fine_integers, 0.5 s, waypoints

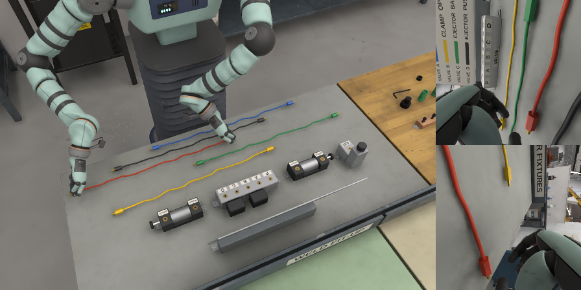R 395 -496 33, 0 -63 -78, 100 0 0, 14, tips 14 21 90, 14 58 92, 5 36 63. L 386 58 33, -2 63 -78, -100 -3 1, 14, tips 14 -21 90, 14 -58 92, 5 -36 63. Base. Camera 1076 -243 969, -57 20 -80, 37 93 -2
39484,-49640,3320,18279,18290,-6451,1411,1394,2070,9018,1434,5843,9175,513,3639,6275,38590,5815,3264,-18574,18063,6675,1404,1394,-2070,9018,1435,-5841,9174,517,-3627,6275,0,0,0

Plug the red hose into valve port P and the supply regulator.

39421,-49608,89,18166,18287,-6452,1406,1388,2081,8982,1359,5807,9123,514,3640,6286,38693,6047,98,-18565,18033,6541,1399,1388,-2081,8982,1359,-5804,9122,518,-3629,6285,3,2,2
